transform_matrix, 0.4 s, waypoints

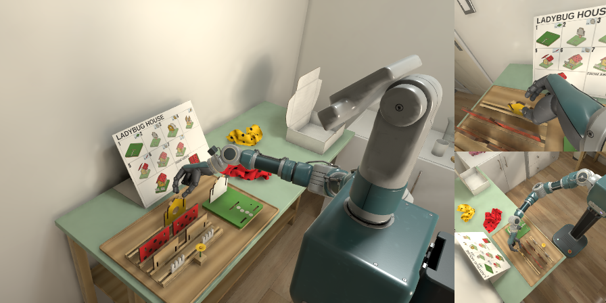R 654 -170 131, -2 71 -71, 100 3 0, 21, tips 15 29 124, 23 64 125, 6 65 125, -10 41 66, -22 40 59. Base. Camera -3 489 903, 49 -68 -54, -78 -62 7
matrix: -0.018 1.000 -0.023 0.654 0.706 0.029 0.708 -0.170 0.708 -0.003 -0.706 0.131; gripper: 0.021; thumb: 0.015 0.029 0.124; index: 0.023 0.064 0.125; middle: 0.006 0.065 0.125; ring: -0.010 0.041 0.066; little: -0.022 0.040 0.059
base: 0.000 0.000 0.000

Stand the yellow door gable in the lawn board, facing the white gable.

matrix: -0.013 1.000 -0.018 0.654 0.705 0.022 0.709 -0.148 0.709 -0.004 -0.705 0.108; gripper: 0.017; thumb: 0.015 0.031 0.124; index: 0.023 0.063 0.125; middle: 0.006 0.064 0.125; little: -0.022 0.040 0.060
